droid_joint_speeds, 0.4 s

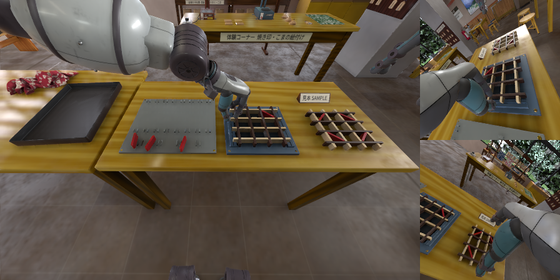R joints 125 90 -64 125 -97 80 -145, 593 -447 240, 0 0 -100, 100 0 0, 119, tips 21 -14 152, 30 130 154, 6 130 155. L joints 148 37 -115 122 77 -35 33, 632 -58 80, 4 -5 -100, -49 87 -6, 3, tips 22 -42 153, 24 -75 155, 9 -55 93. Torso joints 287. Base. Head 3 52. Camera 251 3 421, 61 3 -79, 4 -100 0

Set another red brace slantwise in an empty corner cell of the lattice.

[0.00, 0.00, 0.00, 0.00, 0.00, 0.00, 0.00, 0.00, 0.000, 0.000, 0.000, 0.000, 0.000, 0.000, 0.000, 0.000, 0.000, -0.02, 0.50, 0.00, 0.14, 0.94, -0.11, -1.62, 0.97, 0.000, 0.000, 0.000, 0.000, 0.000, 0.000, 0.000, 0.000, 0.000, 0.000, 0.000, 0.000, 0.000, 0.00, 0.00]
